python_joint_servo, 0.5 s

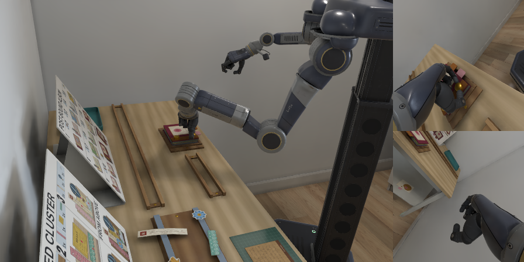R joints 105 75 -101 110 82 -33 -36, 437 -396 141, 33 -17 -93, 83 53 20, 20, tips 16 23 106, 17 72 107, 6 44 74, -10 40 66, -21 39 59. L joints 5 29 -4 78 39 -97 -73, 496 110 34, 0 0 -100, -18 98 0, 10, tips 17 -29 107, 18 -64 107, 6 -45 62, -10 -43 56, -22 -42 51. Torso joints 590. Base. Camera 235 1258 639, 19 -88 -44, -97 -23 4
right.servo_j([1.839, 1.315, -1.770, 1.916, 1.424, -0.583, -0.624])
right.gripper.move(0.020)
right.move_thumb(0.016, 0.023, 0.106)
right.move_index(0.017, 0.072, 0.107)
right.move_middle(0.006, 0.044, 0.074)
right.move_ring(-0.010, 0.040, 0.066)
right.move_little(-0.021, 0.039, 0.059)
left.servo_j([0.085, 0.502, -0.072, 1.357, 0.674, -1.698, -1.266])
left.gripper.move(0.010)
left.move_thumb(0.017, -0.029, 0.107)
left.move_index(0.018, -0.064, 0.107)
left.move_middle(0.006, -0.045, 0.062)
left.move_ring(-0.010, -0.043, 0.056)
left.move_little(-0.022, -0.042, 0.051)
torso.move(0.590)
base.move(0.000, 0.000, 0.000)

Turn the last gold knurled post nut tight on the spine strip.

right.servo_j([1.837, 1.315, -1.770, 1.915, 1.424, -0.583, -0.623])
right.gripper.move(0.019)
right.move_index(0.016, 0.072, 0.107)
right.move_little(-0.021, 0.039, 0.060)
left.servo_j([-0.082, 0.219, -0.041, 1.727, 0.188, -1.321, -0.276])
left.gripper.move(0.015)
left.move_thumb(0.017, -0.026, 0.107)
left.move_index(0.017, -0.068, 0.107)
left.move_middle(0.006, -0.043, 0.070)
left.move_ring(-0.010, -0.041, 0.062)
left.move_little(-0.021, -0.040, 0.056)
